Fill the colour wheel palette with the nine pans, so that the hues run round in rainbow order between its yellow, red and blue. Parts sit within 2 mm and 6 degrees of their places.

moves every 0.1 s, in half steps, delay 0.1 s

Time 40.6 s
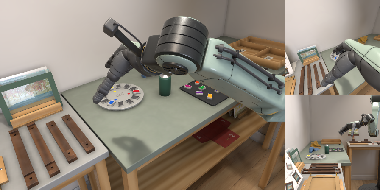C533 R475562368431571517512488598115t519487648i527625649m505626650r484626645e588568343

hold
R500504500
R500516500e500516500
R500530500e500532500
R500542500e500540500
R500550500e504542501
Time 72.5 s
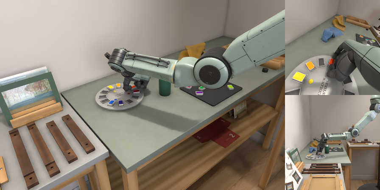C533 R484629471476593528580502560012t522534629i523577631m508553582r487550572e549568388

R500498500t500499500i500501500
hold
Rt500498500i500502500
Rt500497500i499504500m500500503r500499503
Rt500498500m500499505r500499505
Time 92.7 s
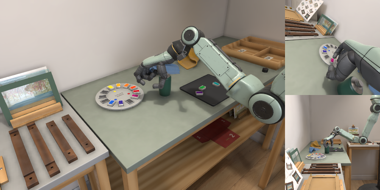C533 R507610441476597493408480534018t522530629i523581631m508553589r487549580e595596375

R606488489524490501500
R604496498522490494500
R604504505521488488500
R602512514520488483500
R598518523520490480500
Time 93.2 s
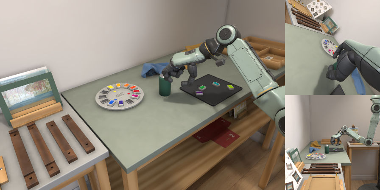C533 R536609442481597514404479520018t522530629i523581631m508553589r487549580e607600364

R591526532519492474500
R583538542520494470500
R569548549518496469500
R551554548516498472500
R532552541512500481500
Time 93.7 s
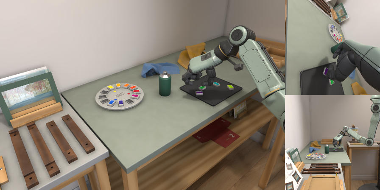C533 R556618452502596529401498513018t522530629i523581631m508553589r487549580e609600363

R516546529506500489500
R506534515
R502520507
R502510501
hold
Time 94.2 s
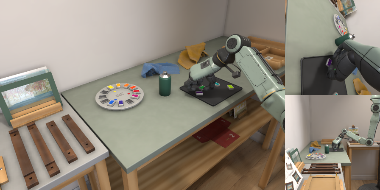C533 R560628458508594532401504513018t522530629i523581631m508553589r487549580e609600363

hold
R500502500
R500508500
R503514500
R503514500
R500512500
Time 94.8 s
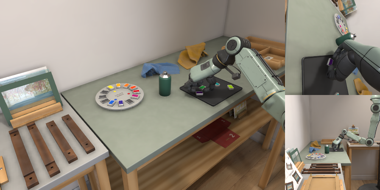C533 R560629458508594532401504513018t522530629i523581631m508553589r487549580e609600362

hold
R500504500
R500502500t500502500i500498500
Rt500506500i501494500
hold
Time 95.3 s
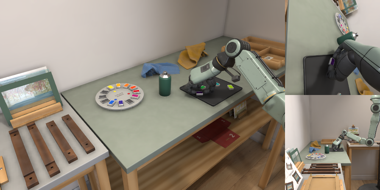C533 R560631458508594532401504513017t522531629i523581631m508553589r487549580e610600362

Ri501494500
Rt500499499i500498499
Rt500500498i500497497m500500497r500500497
Rt501502498i501496497m500500496r500500496
Rt501504499i501497499
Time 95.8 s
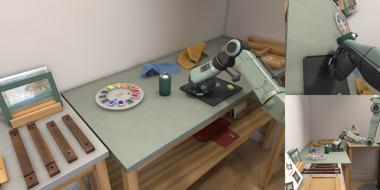C533 R560631458508594532401504513013t522533629i523577630m508553588r487549578e610600362

Rt500503499m500500496r500500497
Rm500500496r500501497
hold
hold
R500498500
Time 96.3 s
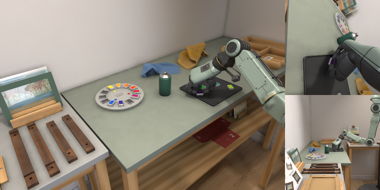C533 R560631458508594532401504513012t522534629i524577631m508553582r487549573e610600362

R500496500
R500486497
R497476490500502500500
R490462477500506500500r500500499
R479452462500512500500
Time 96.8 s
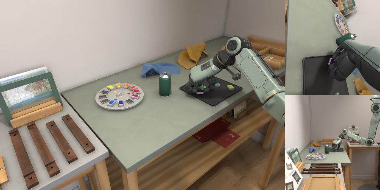C533 R560628457508594532401504513012t522534629i524577631m508553582r487550573e610600362

R457450448500520500500t501502499
R436454442497526500500
R419462447497528500500
R412472457499528502500
R405480464499528502500t500502499
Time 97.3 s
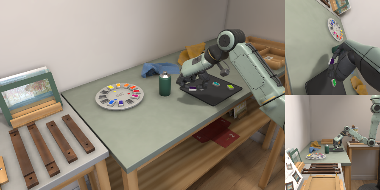C533 R546616443515595529406505533012t523534629i524577631m508553582r487550572e608601358

R398486469499528502500
R396490475499528502500
R396496482498528503500
R394502491498528503500
R394506498499528502500
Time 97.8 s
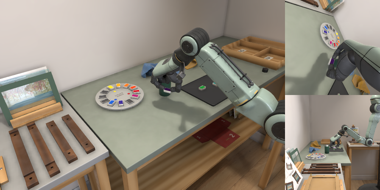C533 R519612435521595523418504557012t523534629i524577631m508553582r487550572e594598364

R394512506499528502500
R396520515499528502500
R408528526499526504500
R422534534499524504500
R444540535500516503500
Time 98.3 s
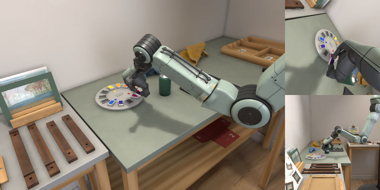C533 R489618438526596514438505578012t523534629i524577631m508553582r487550572e567586373

R465542534500508503500
R485536524
R498522513
R502514507
hold
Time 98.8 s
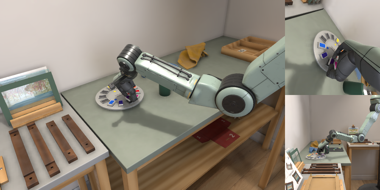C533 R481626444526596513443505582012t523534629i524577631m508553582r487550572e562583375

R502504501
hold
hold
hold
R502504501
R502510501
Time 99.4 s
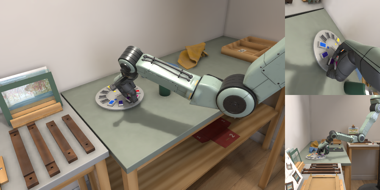C533 R482627445525596513443504582012t523534629i524577631m508553582r487550572e563584375

R502510501
R500506500500498500500t500501499i500498499r500500501
Rt500501500i500499500r500500501
Rt500499500i500501500r500500499
Rr500500499
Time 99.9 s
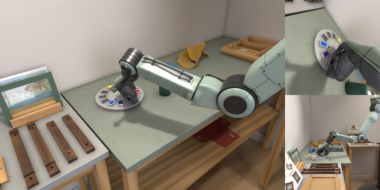C533 R482629445525596513442504581012t523534629i524577631m508553582r487550573e563584375

Rt500499500i500502500
Rt500498500
Rt500497500i500504500
Rt500498500
R500498500
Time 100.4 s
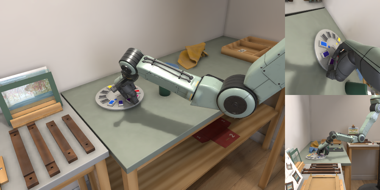C533 R482629445525596513442504581016t523531629i524579631m508553582r487550572e563584375

R500494500i499501500m500500503r500499504
R502486497t499501500m500500505r500499506
R506478489m500500506r500499506
R518470476500502500500
R533464465501504498500m500500503r500500502
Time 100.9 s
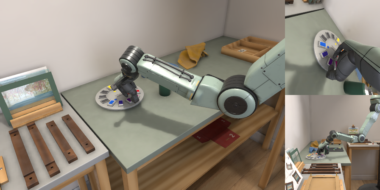C533 R482626444525596513442504581017t522531629i523582631m508553586r487548577e564584375

R558464459501510498500
R578466459500514497500
R591472465500516497500
R599478474500516497500
R602484484500516497500
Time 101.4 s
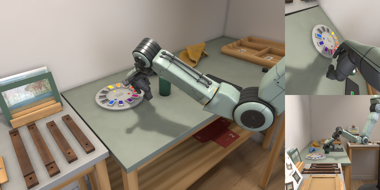C533 R499616434526596512450503587017t522531629i523582631m508553589r487548579e575591368

R603488489499518494500
R604492495499518494500
R605494503501518496500
R604494508500516497500
R606496512500516497500
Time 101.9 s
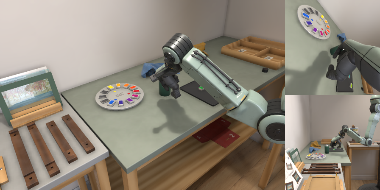C533 R527613431529595508464503593017t522531629i523582631m508553589r487548579e591598362

R604500518501518496500
R603502522499518494500
R601502525499516494500
R600504530501516496500
R599508534502518497500
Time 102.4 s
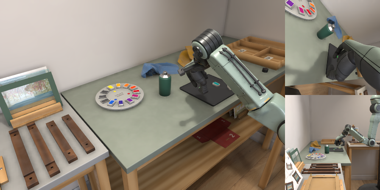C533 R556613436532595503479504598017t522531629i523582631m508553589r487548579e604600357

R599510538501518498500
R595512546500516497500
R592514551501516496500
R585518556501516496500
R579522561502516497500
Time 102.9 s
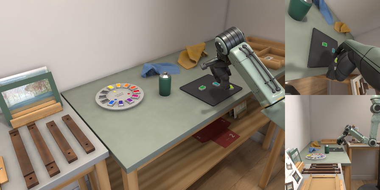C533 R582615447533594497495505600017t522531629i523582631m508553589r487548579e609601355

R567528570502514497500
R555534571502512497500
R535536561
R517534545501502498500
R504526525
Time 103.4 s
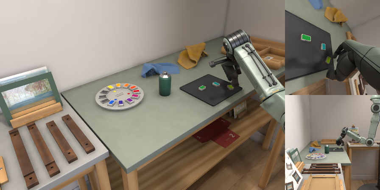C533 R599623463534594493506505600017t522531629i523582631m508553589r487548579e609600362

R500516510
R500508503
R500504500
R500504500
hold
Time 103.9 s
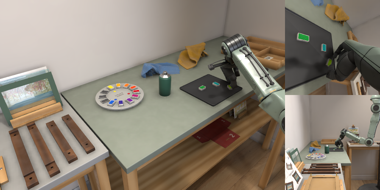C533 R599628467535594494507504600017t522531629i523582631m508553589r487548579e608600364

R500500500
hold
R500500500
R500508500
R500514500500502500500
R501514498
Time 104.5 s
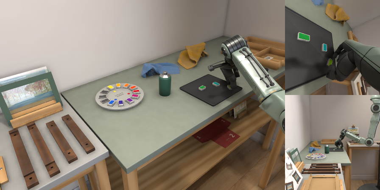C533 R599629467535594494507504600017t522531629i523582631m508553589r487548579e609600363

R500510500
R500506500
hold
hold
Rt500503500i500496500
R500500500t500505500i500495500
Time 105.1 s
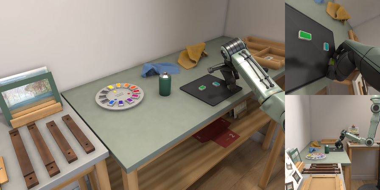C533 R600631467535594493507504600017t522531629i523582631m508553589r487548579e609600363

Ri501495500
Ri501495500
Rt500499499i500498499
Rt500500498i500497498m500500497r500500497
R500502500m500499496r500500496
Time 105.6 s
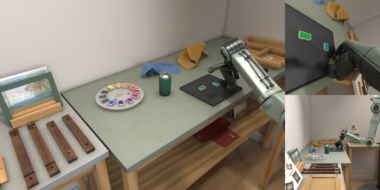C533 R600631467535594493507504600012t522534629i523578632m508553589r487548579e609600363

Rt501503499i501497499
Rm500500496r500500497
Rr500501497
Rt500502499m500500497
R500500500
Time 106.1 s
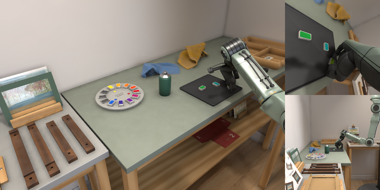C533 R600631467535594493507504600012t522534629i524577631m508552584r487549574e609600363

R500498500m500501498r500501499
R500490500
R500480500
R494466501
R489448502500498500500
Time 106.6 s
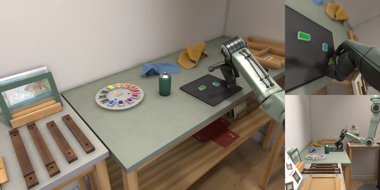C533 R600629467535594494507504600012t523534629i524577631m508553581r487550572e609600363

R474432501500492500500
R453422500500486500500
R432426497499480502500
R418436499499478502500
R413446500500478500500
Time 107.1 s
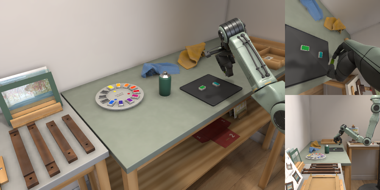C533 R589611467534594498497504600012t523534629i524577631m508553581r487550572e604598370

R406456500497478500500
R401464499499478502500
R400470500499476502500
R398474499499476502500
R398480499499478502500
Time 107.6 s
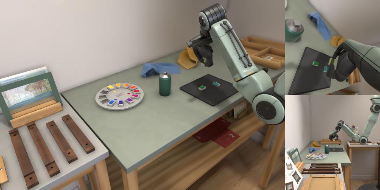C533 R563599467534594504476504597012t523534629i524577631m508553581r487550572e593594379

R398484499500478503500
R397488498500476503500
R397490498500476503500
R396492500499478502500
R397496501498478503500
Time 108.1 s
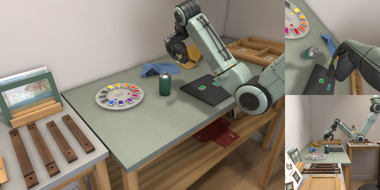C533 R532594467532594512453504588012t523534629i524577631m508553581r487550572e578587386

R397502501499476504500
R398504499500476503500
R397506498500478503500
R396510500500478503500
R397514501500476503500
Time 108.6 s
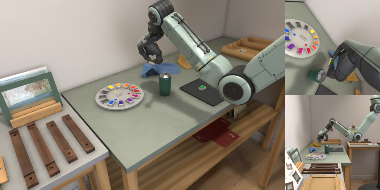C533 R506595467529594517437505578012t523534629i524577631m508553581r487550572e568581388

R400518500499476504500
R400522500499476504500
R400526500500478503500
R401532499500478503500
R408540499499478504500
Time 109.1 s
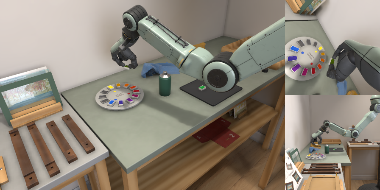C533 R477600467524595522422506562012t523534629i524577631m508553581r487550572e555571391

R417546501499478504500
R429548502500480503500
R446550502502486504500
R460552500502490504500
R469554502500492503500
